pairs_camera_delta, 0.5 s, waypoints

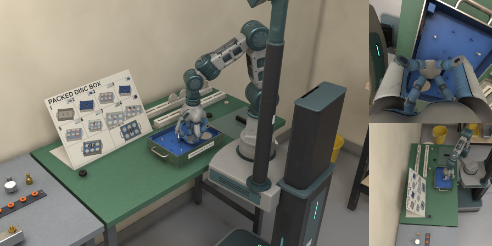R 33 54 1766, 0 84 54, -31 -51 80, 37, tips 0 -28 156, 28 0 156, 0 27 156, -28 0 156. Base. Camera 1022, 0 -86 -51

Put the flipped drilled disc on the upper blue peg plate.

position x=+1 y=+11 z=+7 grip=-15 thumb thumb_x=+0 thumb_y=+4 thumb_z=-1 index index_x=-8 index_y=+0 index_z=-3 middle middle_x=+0 middle_y=-8 middle_z=-3 ring ring_x=+8 ring_y=+0 ring_z=-3 | base forward=+0 left=+0 turn_left=+0.0
